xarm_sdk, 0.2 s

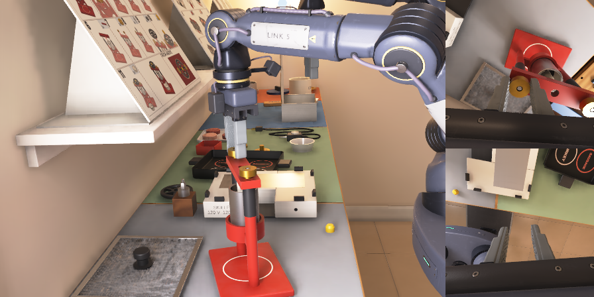R 401 -248 319, 0 0 -100, 26 -97 0, 32. L 553 131 235, 0 -1 -100, -51 86 -1, 29. Base. Camera 431 1012 500, 16 -95 -28, -99 -15 -7
right.set_servo_cartesian([401.1, -248.1, 318.9, 179.9, 0.0, 15.0])
right.set_gripper_position(249)
left.set_servo_cartesian([552.7, 131.4, 235.3, -179.4, -0.1, -149.4])
left.set_gripper_position(221)
base.move(0.0, 0.0, 0.0)

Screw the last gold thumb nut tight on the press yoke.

right.set_servo_cartesian([401.0, -248.2, 319.0, 179.9, 0.0, 14.9])
left.set_servo_cartesian([551.6, 134.4, 234.8, -179.9, 0.2, -153.1])
left.set_gripper_position(190)
base.move(0.2, 0.1, 0.0)
